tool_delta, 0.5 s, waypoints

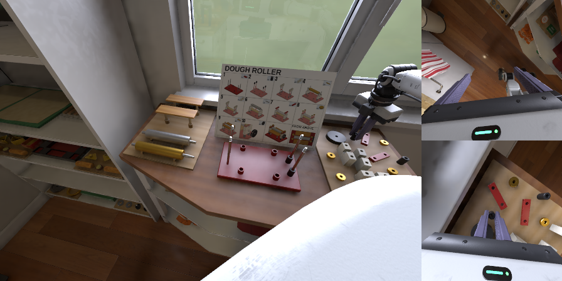R 611 461 495, 17 98 4, 21 0 -98, 18. L -439 299 0, 0 100 0, 80 0 61, 128. Head -30 45. Camera 1362, 0 71 71, 100 0 0

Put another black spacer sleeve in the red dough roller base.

R447502415500500500482 L500500500 E501500
